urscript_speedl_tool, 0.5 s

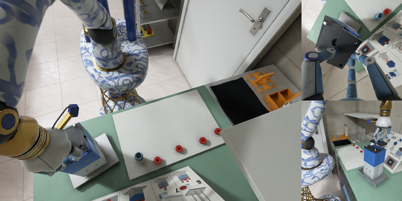R -198 436 77, 1 100 1, 56 0 -83, 20, tips 0 -43 146, 4 3 146, -5 3 146. Base. Camera 1535, 2 87 50, 100 -3 0

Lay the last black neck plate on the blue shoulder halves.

speedl(in_tool([0.001, -0.002, 0.017, -0.01, 0.01, -0.01]), a=5)
rq_move(190)
set_thumb([0.000, 0.000, 0.000])
set_index([0.000, 0.000, 0.000])
set_middle([0.000, 0.000, 0.000])
set_base([0.000, 0.000, 0.000])
